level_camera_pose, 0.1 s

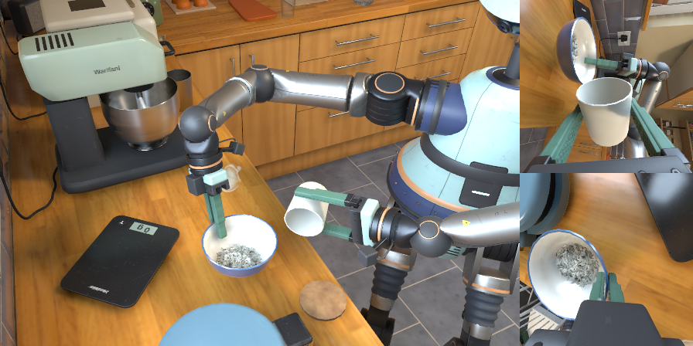R -85 675 661, 14 95 -27, -62 30 73, 6. L 83 591 636, -85 19 50, -20 -98 2, 68. Camera 758, 0 62 78, 100 0 0
R479669415514595473438530573006 L521648409415519550480402502068

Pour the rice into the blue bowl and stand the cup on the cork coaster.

R473668416510595472448530580000 L521648408414524546483403518058
